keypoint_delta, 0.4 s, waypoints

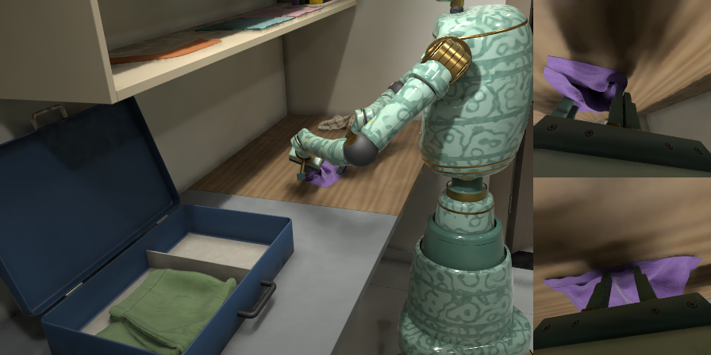R 210 729 1735, -38 91 17, -41 0 -91, 36. L 85 705 1695, 5 73 69, -87 -31 39, 2. Base. Camera 748, -3 39 92, 100 9 0

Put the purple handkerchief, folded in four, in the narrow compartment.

R500504500 L500500500504501498496498502
